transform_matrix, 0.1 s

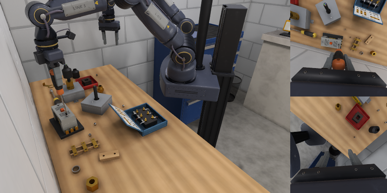R 481 0 1076, 0 0 -100, 100 0 0, 62. L 498 531 1096, 0 0 -100, -82 58 0, 32. Base. Camera 68 1092 1425, 16 -83 -53, -98 -19 0
right matrix: -0.003 1.000 0.000 0.481 1.000 0.003 -0.004 0.000 -0.004 0.000 -1.000 1.076; gripper: 0.062
left matrix: -0.579 -0.815 0.003 0.498 -0.815 0.579 0.000 0.531 -0.001 -0.003 -1.000 1.096; gripper: 0.032
base: 0.000 0.000 0.000

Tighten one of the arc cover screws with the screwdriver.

right matrix: -0.006 1.000 -0.001 0.481 1.000 0.006 -0.004 0.000 -0.004 -0.001 -1.000 1.076
left matrix: -0.902 -0.432 0.001 0.499 -0.432 0.902 -0.002 0.530 0.000 -0.003 -1.000 1.092; gripper: 0.000
